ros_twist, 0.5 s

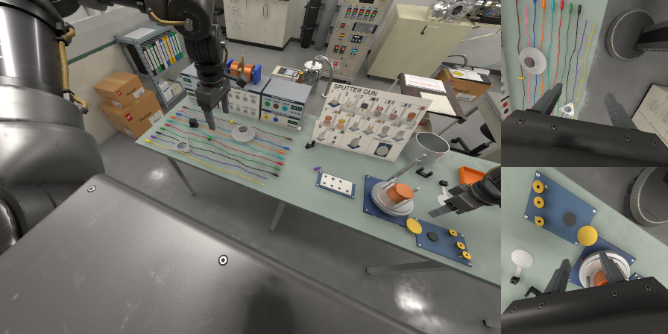R 573 -487 984, 0 0 -100, -69 72 0, 54. L 480 309 1183, 0 0 -100, -100 -1 0, 80. Base. Camera 115 29 1546, 51 23 -82, 41 -91 0

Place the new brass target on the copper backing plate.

right_twist: {linear: {x: -0.008, y: -0.002, z: -0.011}, angular: {x: -0.03, y: 0.02, z: -0.78}}
right_gripper: {position: 0.078}
left_twist: {linear: {x: 0.000, y: 0.000, z: 0.000}, angular: {x: 0.00, y: 0.00, z: 0.00}}
left_gripper: {position: 0.080}
cmd_vel: {linear: {x: 0.000, y: 0.000}, angular: {z: 0.000}}
